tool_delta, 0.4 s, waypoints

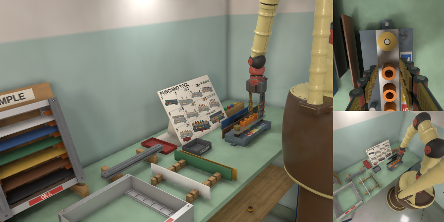R 431 564 1493, 0 100 0, 73 0 -68, 40. Base. Camera 1483, -2 33 94, 100 7 0

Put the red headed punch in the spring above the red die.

R501497476500500500496 B500500500
